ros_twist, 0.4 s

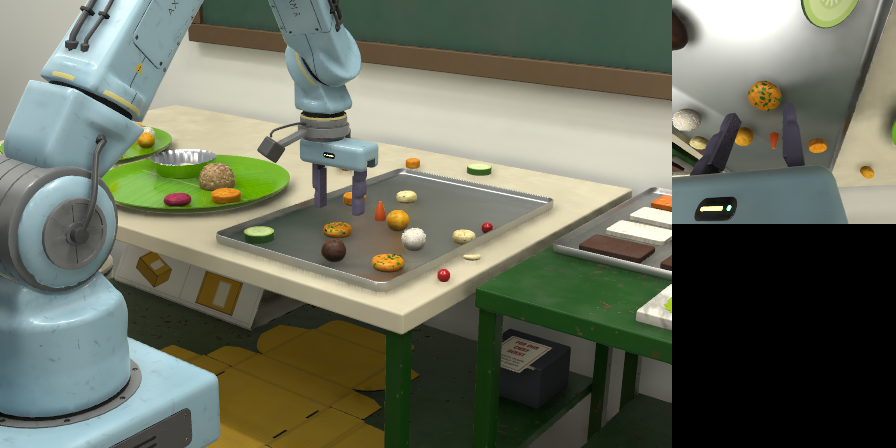R 542 56 51, 0 0 -100, -7 100 0, 52. Camera -417 -755 435, 73 60 -32, 63 -77 0

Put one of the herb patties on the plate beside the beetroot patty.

twist: {linear: {x: -0.001, y: 0.001, z: -0.061}, angular: {x: 0.00, y: 0.00, z: 0.00}}
gripper: {position: 0.052}
